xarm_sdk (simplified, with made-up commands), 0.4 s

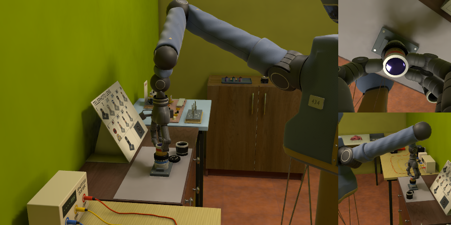R 557 -455 97, 0 0 -100, -34 -94 0, 36, tips 0 -30 158, 15 28 160, -15 28 160. Base. Camera 1377 703 670, -57 -77 -29, -80 60 -1
arm.set_servo_cartesian([557.1, -454.7, 97.3, -179.9, 0.0, -19.7])
arm.set_gripper_position(199)
arm.move_thumb(0.0, -29.9, 158.2)
arm.move_index(15.2, 28.1, 159.7)
arm.move_middle(-15.2, 28.4, 159.5)
base.move(0.0, 0.0, 0.0)

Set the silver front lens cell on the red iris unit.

arm.set_servo_cartesian([556.4, -454.4, 111.8, -179.9, 0.0, -19.7])
arm.set_gripper_position(239)
arm.move_thumb(0.0, -34.1, 158.4)
arm.move_index(15.2, 32.2, 159.9)
arm.move_middle(-15.2, 32.5, 159.7)
